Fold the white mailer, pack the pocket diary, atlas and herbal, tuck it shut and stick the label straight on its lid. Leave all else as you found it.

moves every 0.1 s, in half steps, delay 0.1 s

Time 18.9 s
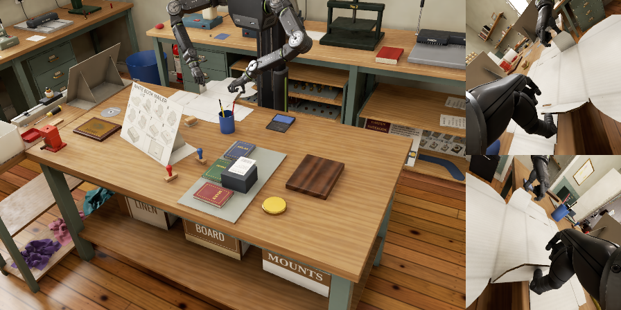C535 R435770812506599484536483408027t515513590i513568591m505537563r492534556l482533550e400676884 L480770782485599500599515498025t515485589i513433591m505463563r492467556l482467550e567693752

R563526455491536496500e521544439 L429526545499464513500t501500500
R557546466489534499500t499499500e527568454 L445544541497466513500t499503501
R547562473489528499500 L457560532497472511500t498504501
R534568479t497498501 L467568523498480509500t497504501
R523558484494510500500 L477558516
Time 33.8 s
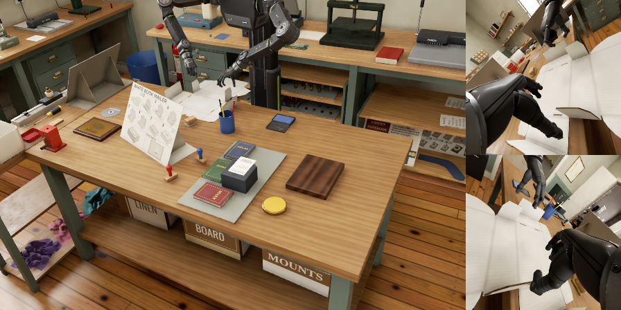C535 R423757820506598483533482407028t513511591i513568591m505537563r492534556l482533550e387664892 L470757787483598500598517501081t513509604i517411604m503419606r489420603l477428592e554676754

Lr501490499l500485494
Ll500495497
Lt500501500
Rt500499503i500503504m500500503r500499500
Rt501493509i501509511m499501517r500497509l501498504
Rt501485512i502517512m499518535r498510534l501499520
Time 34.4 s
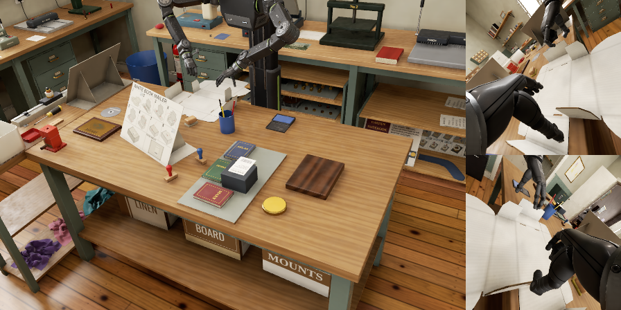C535 R423757820506598483533482407030t513510592i513570594m505537565r492534556l482533551e387664892 L470757787483598500598517501081t513511603i518411604m503410605r490410602l477415587e554676754

Rt499481509i503515508m499546537r497533545l498520538
Rt500485504i504511502m499545525r497555535l493549533
Rt499492500i502504500m499532508r499542515l493553515
Ri502502500m500516500r501524501l496534499
Rm500509499r501512498l500515494
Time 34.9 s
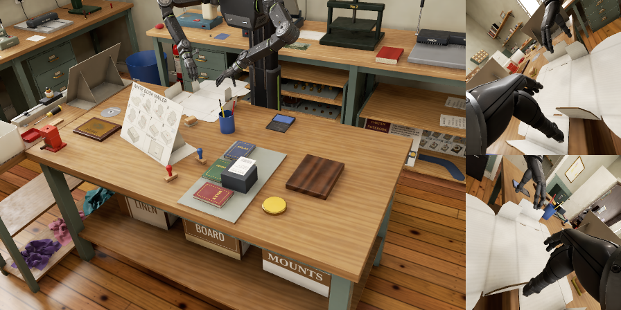C535 R423757820506598483533482407080t513490603i517589604m503583606r489581604l476579590e387664892 L470757787483598500598517501081t513511603i518411604m503410605r490410602l477415587e554676754

hold
Rm500502500l500504498
R499500498502498499500 L501500502498502499500t500498501i500502501m500503500r500503500l500503502
R492508479505494497500 L502502508493508498500t500492501i500508501m500509500r500509500l500508504
R486518456510488491500 L504506514487518497500t500489501i500512501m500512500r500512500l500511504e489502499
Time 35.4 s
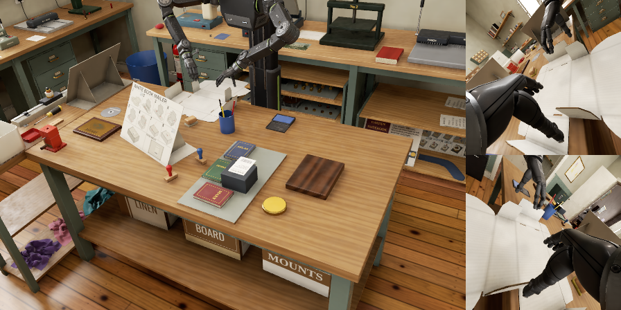C535 R423757819506598484534483407080t513489603i518589604m503590605r490590602l476588585e387664891 L470757787483599500599517501081t513509604i518412605m503412605r490412603l477416588e554676754

R483530426515480488500 L506510523478530495500t500488500i500512500m500511500r500511500l500510503e487508499
R483540403519474487500e521584437 L508514531469540494500t500488500i500511500m500512500r500511500l500510501e482514501
R492544390519472493500e532592417 L510518539463550491500t500488500i500511500m500512500r500511500e477516500
R501548386517472502500 L511520543458554490500t500487500i500512500m500512500r500511500l500505500e470514497
R514548387511474512500 L513520542458554490500t500495500i500501500m500501500r500506500l500501500e467516500
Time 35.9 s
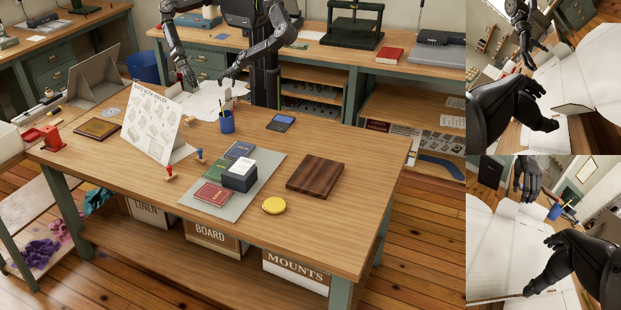C535 R420764803515599496547490412080t513489603i518589604m503590605r490590602l476588586e391677878 L471760791485598486596511475048t513491605i518431606m503431606r490430603l477432592e550679754

R525546390503474520500 L513518540461550492500t501484498i500506499m500503499r500505500l500503500e467516500
R529540406498478523500 L511514532469542494500t500498500i500503500m500504500l500503500e475512500
R526532425496482524500 L509510527476532496500t500494499i500506499m500504499e477508500
R516518452 L505506517487520497500t501484496i500512498m500508499e485504500
R510508477 Lt499503500i500499500m500501500
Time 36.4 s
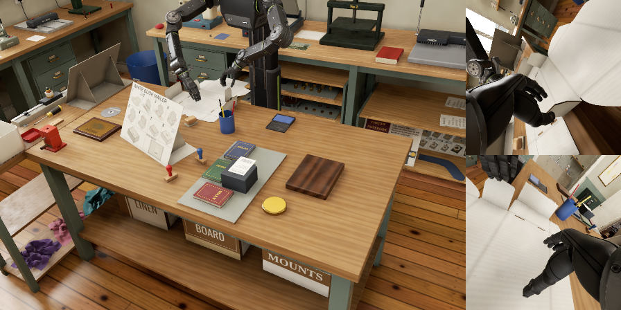C535 R424773784503600501560499420080t513489603i518589604m503590605r490590602l476588586e402685859 L473763797482593468585498447030t513480604i518439605m503437605r490436603l477435592e546681755

R504502493497498505500 L500500506498504499500i500497501
hold
Lt500505501
Li500499500
R501502502 L502502499
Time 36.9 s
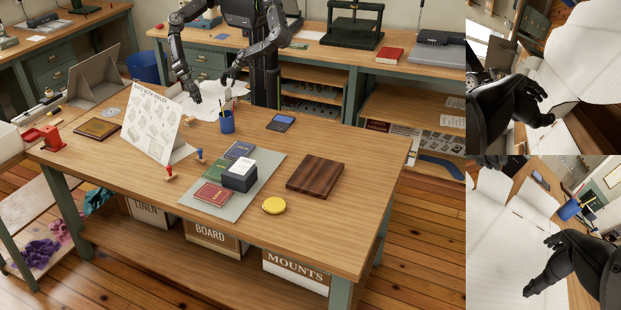C535 R424774782500600500562500421080t513489603i518589604m503590605r490590602l476588586e403685858 L473763798482593467583496444033t512484604i518438605m503438605r490436603l477435592e545681754

R501514502 L499512496
R501528502 L496526493
R499538502 L493534489
R499540502 L493536487
R501528502 L496526491
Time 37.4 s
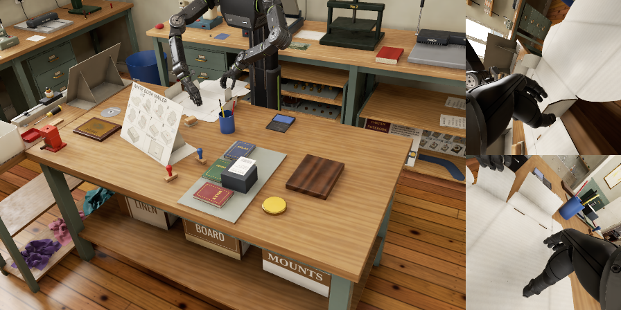C535 R424779782500600500562500421080t513489603i518589604m503590605r490590602l476588586e405690858 L472768796482593467583496445034t513484604i518438605m503438605r490436603l477435592e544684755

hold
R501504504500500500500
R501500504
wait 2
R501502502 Lt500497500i500503500m500503500r500504500l500503500
R501504502 Lt500495500i500505500m500505500r500506500l500505500
